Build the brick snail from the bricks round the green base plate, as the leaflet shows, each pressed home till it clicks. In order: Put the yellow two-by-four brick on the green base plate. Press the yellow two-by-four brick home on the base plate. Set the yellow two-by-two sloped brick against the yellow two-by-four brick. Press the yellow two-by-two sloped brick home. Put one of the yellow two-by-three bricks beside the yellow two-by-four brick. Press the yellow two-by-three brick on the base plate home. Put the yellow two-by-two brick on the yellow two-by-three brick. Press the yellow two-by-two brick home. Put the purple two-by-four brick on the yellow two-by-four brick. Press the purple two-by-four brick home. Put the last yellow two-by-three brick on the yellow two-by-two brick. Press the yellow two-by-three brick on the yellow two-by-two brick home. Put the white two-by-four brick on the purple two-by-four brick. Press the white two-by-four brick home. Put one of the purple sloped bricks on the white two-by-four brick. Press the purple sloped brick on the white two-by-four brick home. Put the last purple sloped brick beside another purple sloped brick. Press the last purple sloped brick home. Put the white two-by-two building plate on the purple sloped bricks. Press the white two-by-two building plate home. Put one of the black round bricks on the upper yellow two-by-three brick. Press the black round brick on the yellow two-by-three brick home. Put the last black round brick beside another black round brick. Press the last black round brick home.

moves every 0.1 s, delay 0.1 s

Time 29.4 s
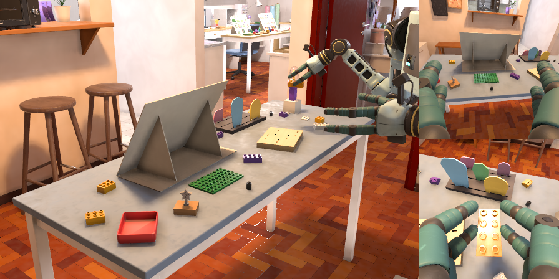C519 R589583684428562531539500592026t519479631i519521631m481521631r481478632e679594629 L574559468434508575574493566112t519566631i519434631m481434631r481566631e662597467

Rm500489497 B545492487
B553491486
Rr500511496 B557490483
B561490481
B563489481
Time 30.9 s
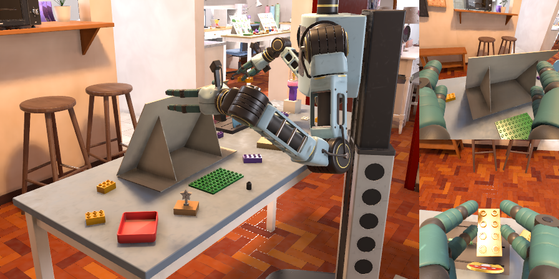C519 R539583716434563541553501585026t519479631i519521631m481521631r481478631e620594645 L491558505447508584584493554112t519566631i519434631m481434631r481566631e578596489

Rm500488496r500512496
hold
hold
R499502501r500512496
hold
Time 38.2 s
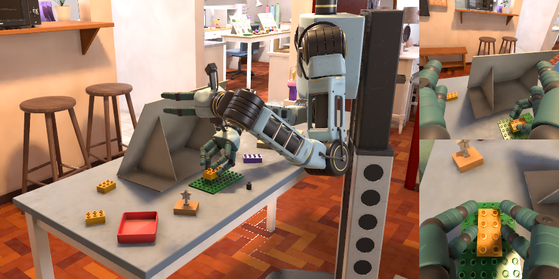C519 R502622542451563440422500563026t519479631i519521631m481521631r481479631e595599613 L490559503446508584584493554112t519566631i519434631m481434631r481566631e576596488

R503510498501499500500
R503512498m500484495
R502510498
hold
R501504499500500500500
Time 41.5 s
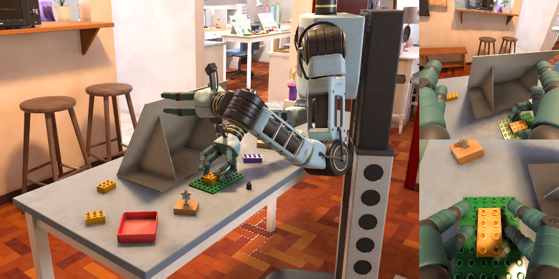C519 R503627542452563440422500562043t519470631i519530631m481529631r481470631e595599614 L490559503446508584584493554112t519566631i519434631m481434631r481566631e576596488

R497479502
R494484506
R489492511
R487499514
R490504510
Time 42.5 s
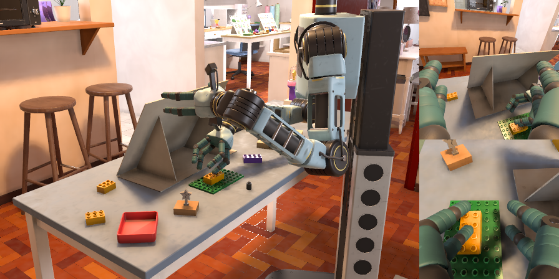C519 R497623547452563439422500562044t519470631i519530631m481530631r481470631e591599616 L490559503446508584584493554112t519566631i519434631m481434631r481566631e576596488

R501506500
R502495499
R508485494
R515477489r500499501
R515479489
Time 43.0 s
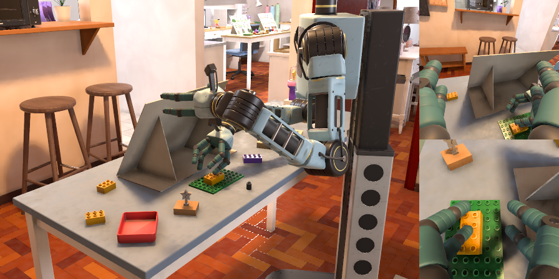C519 R498622546452564439422501562044t519470631i519530631m481530631r481470631e592599615 L489559503446508584584492554112t519566631i519434631m481434631r481566631e576597488

R510489492r500501500
Rr500501500
hold
hold
hold
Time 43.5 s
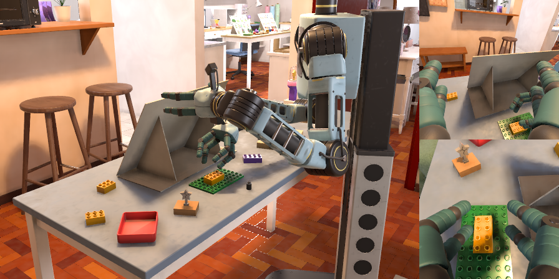C519 R501617544452564440422500562044t519470631i519530631m481530631r481470631e593599614 L489559503446508584584492554112t519566631i519434631m481434631r481566631e576596488

R492509505
R484517511
R484524512
R490526508
R497523503
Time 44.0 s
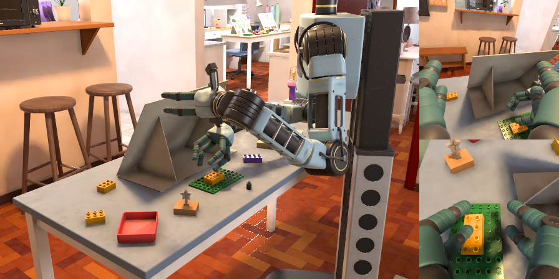C519 R497621547452563439422500562044t519470631i519530631m481530631r481470631e591599615 L490559503446508584584493554112t519566631i519434631m481434631r481566631e576596488

R500518501
R501516500
R501514500
R502503499
R505491497
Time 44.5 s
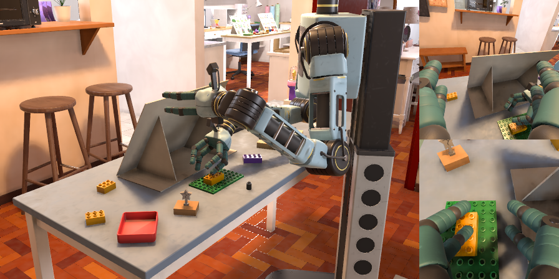C519 R496624548452562438422502563044t519470631i519530631m481530631r481470630e590599616 L490559503446508584584493554112t519566631i519434631m481434631r481566631e576596488

R511481492e498501504
R516473487r500500501
R515479489
hold
hold
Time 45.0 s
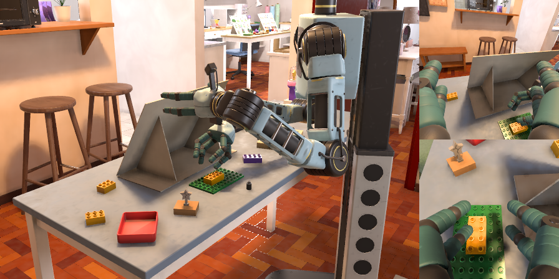C519 R499617545452563439422500562044t519470631i519530631m481530631r481470632e592599615 L490559503446508584584493554112t519566631i519434631m481434631r481566631e576597488

R501500498
hold
hold
hold
hold
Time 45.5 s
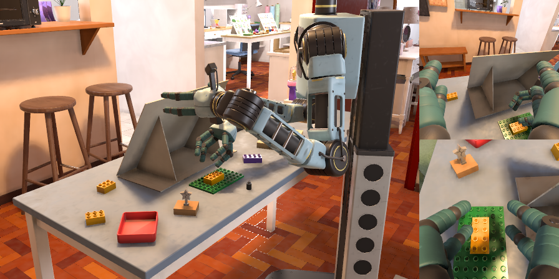C519 R500616545452563440422500562044t519470631i519530631m481530631r481470632e592599615 L490559503446508584584493554112t519566631i519434631m481434631r481566631e576596488

R502502498
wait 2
R502497498t500491500i500509500m500509501r500492500
R503494501
R512493517499497500500m500507500r500493499
R522495536498495499500
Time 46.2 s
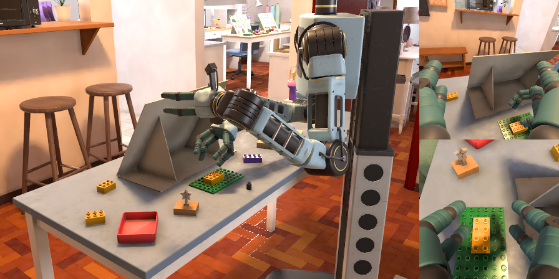C519 R500614545452563439422500562058t519463631i519537631m481536631r481464632e592599614 L490559503446508584584493554112t519566631i519434631m481434631r481566631e576596488

R530496551498493499500
R533495556498493499500
R533495557498493500500
R532495557498493499500
R532495557498493499500
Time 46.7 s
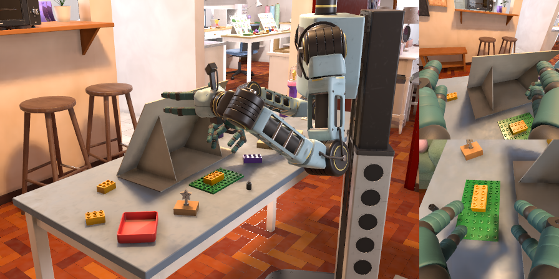C519 R512612567458561433417503555061t519461631i519539631m481538631r481462631e602600631 L490559504446508584584493554112t519566631i519434631m481434631r481566631e576596488

R532494557498493499500
R532494557498493499500
R532493558498493499500
R531493558498494499500
R530492558498494499500e527470536
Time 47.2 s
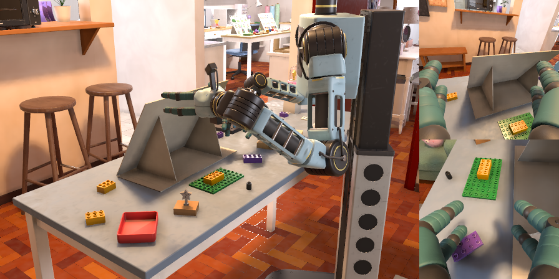C519 R525609592465560428412506547061t519461631i519539631m481538631r481462631e616592652 L490559503446508584584493554112t519566631i519434631m481434631r481566631e576596488

R529492557499495498500e525471527
R529491558499495498500e523474520
R529491558499496498500
R529491559499496498500
R528491559499496499500
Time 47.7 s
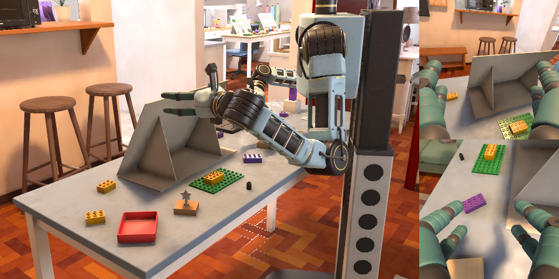C519 R537605617472559424409509541061t519461631i519539631m481538631r481462631e630579663 L490559503446508584584493554112t519566631i519434631m481434631r481566631e576596488

R528490559500497499500
R527489560500498499500
R526489560500498498500
R525489560
R525489560500499498500
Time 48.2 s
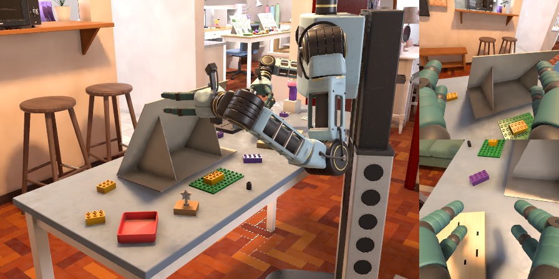C519 R547601643475559423408510537061t519461631i519539631m481538631r481462631e638572663 L490559503446508584584493554112t519566631i519434631m481434631r481566631e576596488

R524489561501500499500
R523489561502501499500
R521490561502503499500
R519490562503504498500
R517491563503505498500
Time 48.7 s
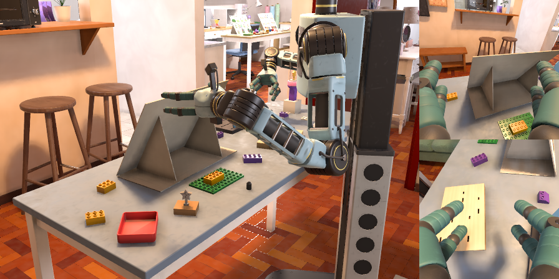C519 R556596670475560424409511539061t519461631i519539631m481538631r481462631e637569666 L490559503446508584584493554112t519566631i519434631m481434631r481566631e576596488

R516492563504507499500
R513495563505509499500
R511497563506512499500e478482530
R507501563508514498500
R504505562509517497500
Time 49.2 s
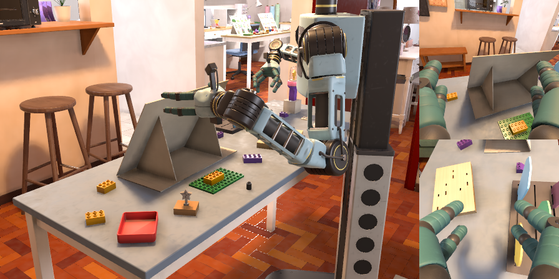C519 R561594697468565431414511550061t519461631i519539631m481538631r481462631e633565674 L490559503446508584584493554112t519566631i519434631m481434631r481566631e576596488

R499510558510519497500
R496514553510520496500
R493518546510521496500
R491522541510522495500
R489526535510522495500
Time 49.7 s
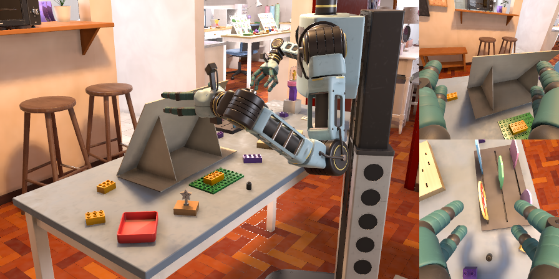C519 R559599722455575450431507572061t519461631i519539631m481538631r481462631e628561680 L490559503446508584584493554112t519566631i519434631m481434631r481566631e576596488

R487528532509522494500
R486531528509522493500
R485532525508522493500e477495513
R486532520507520494500
R488528515506517494500
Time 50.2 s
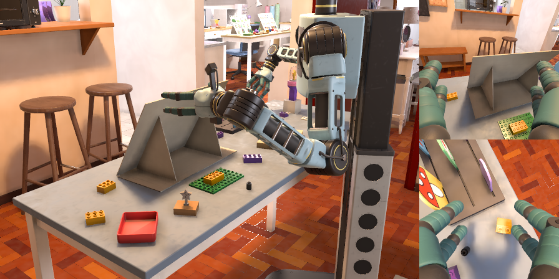C519 R553612736452583474457503590061t519461631i519539631m481538631r481462631e624561682 L490559503446508584584493554112t519566631i519434631m481434631r481566631e576596488

R492519508504512496500
hold
hold
hold
hold
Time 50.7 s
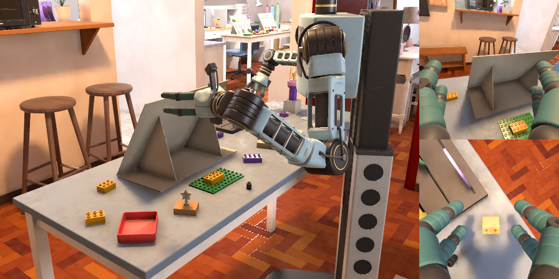C519 R550618741453587484469501595061t519461631i519539631m481538631r481462631e622560683 L490559503446508584584493554112t519566631i519434631m481434631r481566631e576596488

hold
R501515495500500501500t500512500i500488500m500488500r500512500
R502529495
R502533495t500512500i500488500m500488500r500512500
R502527495t500502500i500498500m500498500r500502500
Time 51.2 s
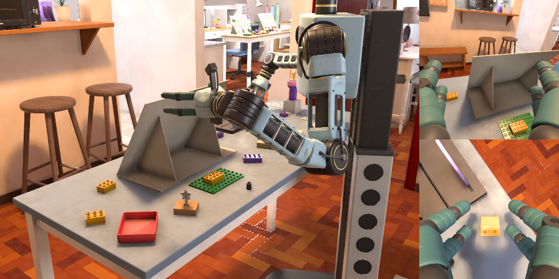C519 R550624741452586484469500595042t519471631i519530631m481529631r481471631e621561683 L490559503446508584584493554112t519566631i519434631m481434631r481566631e576596488

R502516494t500509498i500486497m500487497r500513497
R502508493t500505500i500495500m500495500r500505500
Ri500495500m500496500
Rt500506498i500490497m500489497r500510497
Rt500515494i500476490m500475490r500525490
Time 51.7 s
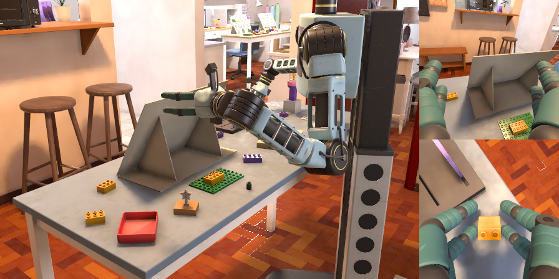C519 R550629742452587484469500595026t519479631i519521631m481523631r481477631e619563683 L490559503446508584584493554112t519566631i519434631m481434631r481566631e576596488

Rt500499500i500502500m500499500r500501500
Ri500509503m500500501r500501501
Rr500501501
hold
Rt500499501m500498500
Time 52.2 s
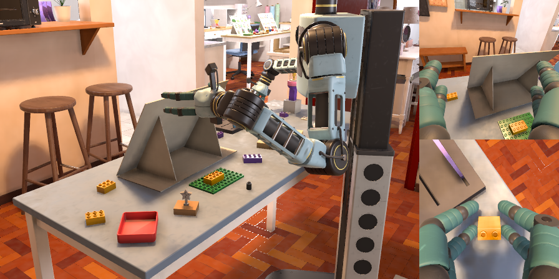C519 R550629742452587484469500595024t519480630i519519631m481523631r481477631e619563683 L490559503446508584584493554112t519566631i519434631m481434631r481566631e576596488

Rm500497500r500503500
hold
Rm500497500
Rr500504499
R501499494m500496499
hold
Rr500504499
hold
Rm500495498
Rr500505498
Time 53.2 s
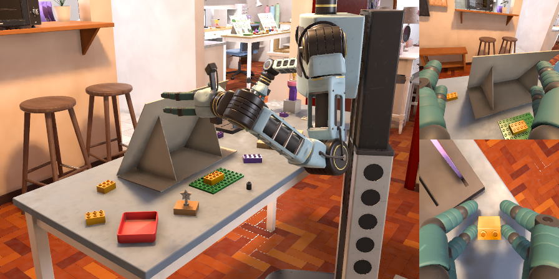C519 R550629742452587484469500595026t519479631i519521631m481522632r481478632e618563683 L490559503446508584584493554112t519566631i519434631m481434631r481566631e576596488

hold
hold
R501494493r500506498
R501487492
R501478492m500494499
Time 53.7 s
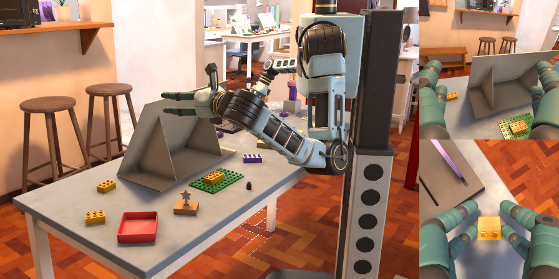C519 R550629742452586484469500595026t519479631i519521631m481522631r481478631e619563683 L490559503446508584584493554112t519566631i519434631m481434631r481566631e576596488

R501470491500501501500r500506499
R501459485498502505500m500494498
R500449477496503509500m500493498e510497497
R499444470495505513500e514502492
R497443465495505515500e514506488
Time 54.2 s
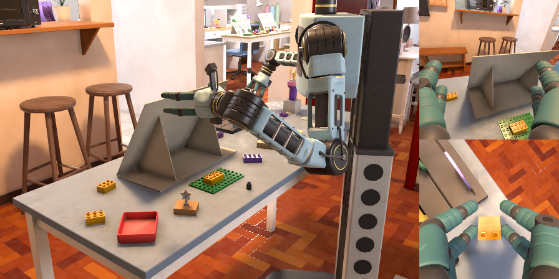C519 R550615740449585485472499596026t519479631i519521631m481522631r481478631e625562681 L489559503446508584584493554112t519566631i519434631m481434631r481566631e576596488

R495447460494506517500r500507498e513511484
R492452456494505518500
R491460455494505518500m500493498
R491468458495504517500
R494480471496502512500r500507498
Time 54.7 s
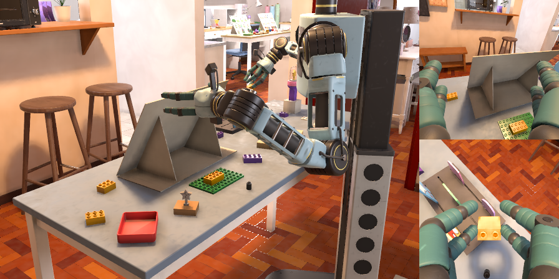C519 R547593725430570486480500598026t519479631i519521631m481522631r481478631e636567670 L490559503446508584584493554112t519566631i519434631m481434631r481566631e576596488

R497490483m500492498
Rr500508498
hold
hold
R501500497500500501500
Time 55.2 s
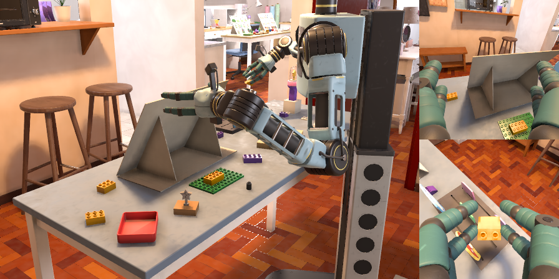C519 R545588718423563485482501598026t519479631i519521631m481522631r481478631e638570665 L490559503446508584584493554112t519566631i519434631m481434631r481566631e576596488

hold
hold
Rm500491498r500509498
hold
B500501499
B500502498
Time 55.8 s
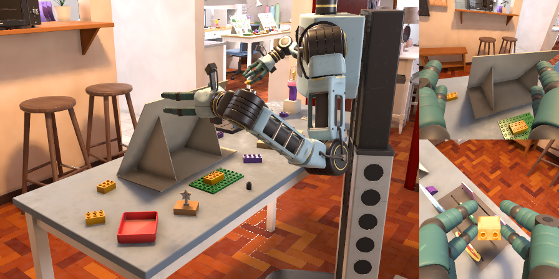C519 R545588718423562486482501598026t519479631i519521631m481522631r481478631e638571665 L490559503446508584584493554112t519566631i519434631m481434631r481566631e576596488

B501504497
B501506495
B502507494
B502508493
Rr500510497 B502509492
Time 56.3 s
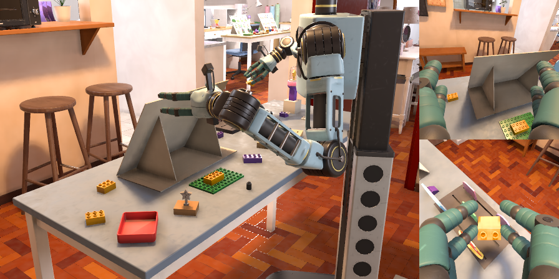C519 R547588716423562487484501599026t519479631i519521631m481522631r481478631e638571662 L488559503448508585585493553112t519566631i519434631m481434631r481566631e574596486

Rm500490498 B502510492
B502510491
R501499498m500490497 B502510491
B502510491
B502510491
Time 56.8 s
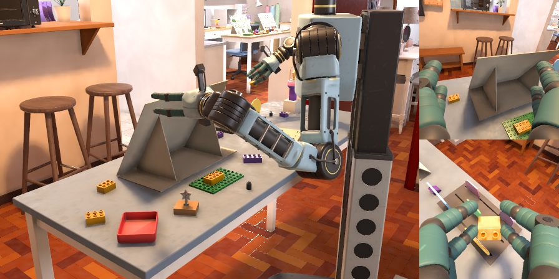C519 R549587713422562489487501599026t519479631i519521631m481522632r481478631e639571656 L484559501450508586586493550112t519566631i519434631m481434631r481566631e570596483

B501510491
B501509492
B500508493
B500506494
Rr500511497 B500505495
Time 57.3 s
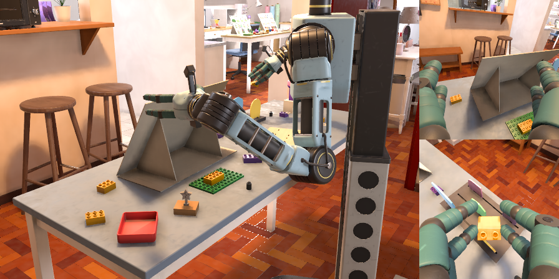C519 R551587709422562492490501599026t519479631i519521631m481522631r481478631e640571650 L479559500453508588587492548112t519566631i519434631m481434631r481566631e567597480

Rm500490496 B501504497
hold
Rm500489496r500511496 B501503496
Rm500489497 B502511489
B505524479
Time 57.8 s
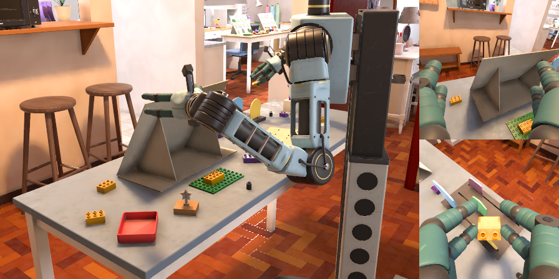C519 R553588709422562492491501600026t519479631i519521631m481521631r481479631e641571648 L478559501454508588588493546112t519566631i519434631m481434631r481566631e566597479

B508536469
B510546460
B513554454
Rr500511497 B515559449
B516562445
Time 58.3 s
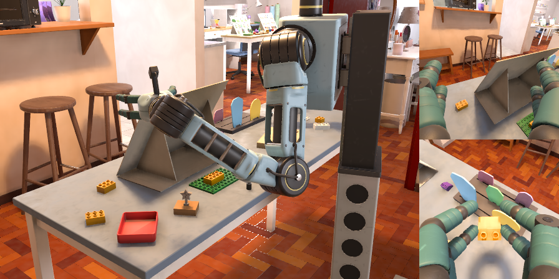C519 R564587692422562503505501600026t519479631i519521631m481522631r481479631e643571623 L462559496467508594594493534112t519566631i519434631m481434631r481566631e548597465

Rm500488497 B516564444
B516564445
B515560448
B514554452
B511546459
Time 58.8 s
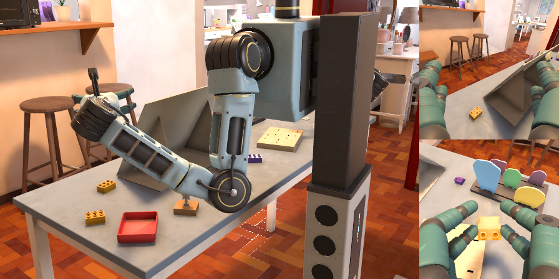C519 R575587667424562519525501597026t519479631i519521631m481522631r481479631e638571584 L435559496486508599599492515112t519566631i519434631m481434631r481566631e514597448

B508536468
B505525478
Rm500488497r500512497 B503513489
hold
hold
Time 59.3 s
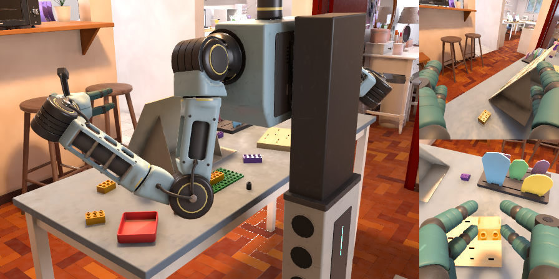C519 R578587656426562526533501594026t519479631i519521631m481521631r481478631e633571564 L424559497495508600600492506112t519566631i519434631m481434631r481566631e496597442

hold
Rm500487496
hold
hold
hold
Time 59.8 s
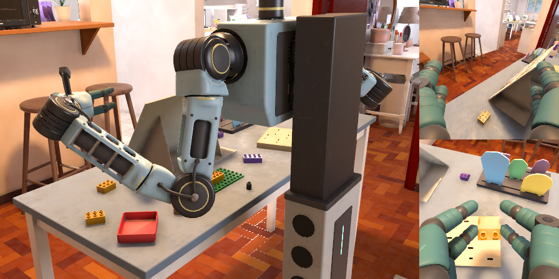C519 R578587657426562525533501594026t519479631i519521631m481521631r481478631e633571565 L424559498495508600600492506112t519566631i519434631m481434631r481566631e496597442

hold
R493502489500492500500r500513496 L502501499500500500500
R483504479500484501500
R475505470500478502500
R471506467500477502500
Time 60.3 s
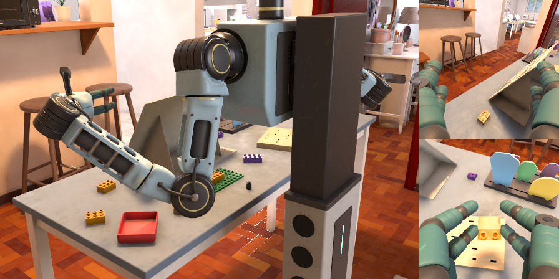C519 R575588653424562518523501597026t519479631i519521631m481521631r481478631e633571565 L424559498495509599600493506112t519566631i519434631m481434631r481566631e496597442

R468506465499476502500
R465507462499475501500m500487495
R462507459499475501500e495494530
R459506457499475500500
R457506453499475500500
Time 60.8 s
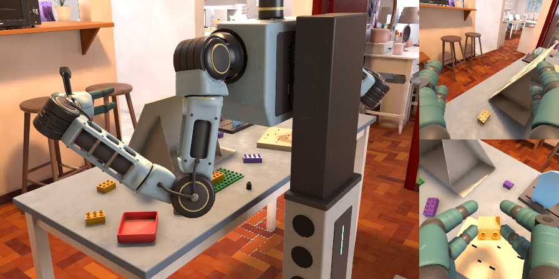C519 R560590638422561491489501599026t519479631i519521631m481521631r481478631e632572567 L424559498495509599600493506112t519566631i519434631m481434631r481566631e496597442

R455506451499476499500
R454507449500477499500m500487496
R454507448500478499500r500514496
R454507446500479499500
R455507445501481498500e485491547
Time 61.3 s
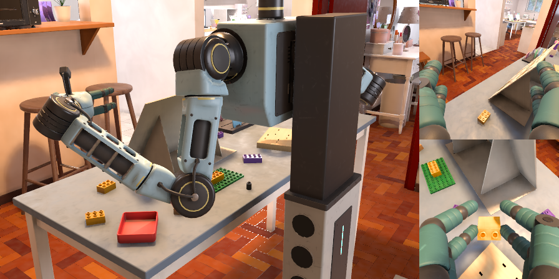C519 R541593618430563466458502591026t519479631i519521631m481521631r481478631e631571571 L424559498495509599600493506112t519566631i519434631m481434631r481566631e496597442

R457508444501482498500r500514495
R459508443502483497500
R460509442502485497500
R462511442503487497500
R467514443504489496500e462496552
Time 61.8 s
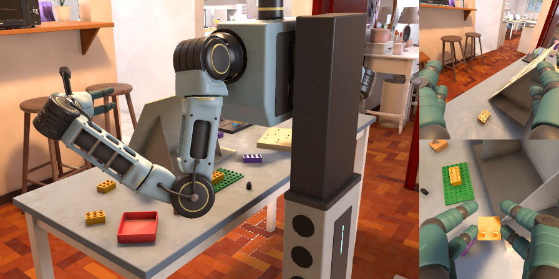C519 R522597595444568452437502577026t519479631i519521631m481521631r481479631e628568583 L424559498495509599600493506112t519566631i519434631m481434631r481566631e496597442

R470515445505490496500e455503547
R471516447505491496500e448513539
R471516446506492496500e440526528
R472518444506493495500
R473519441507494495500
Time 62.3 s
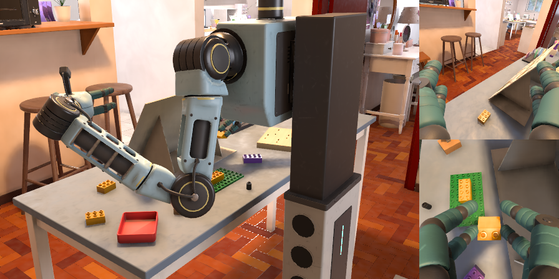C519 R508603572456574450426502568026t519479631i519521631m481521631r481479631e615567598 L424559498495509599600493506112t519566631i519434631m481434631r481566631e496597442

R475521439507495495500r500514495
R477523437508496495500m500486496
R481526437509497495500
R484528437509498495500
R489527442508498495500m500486496
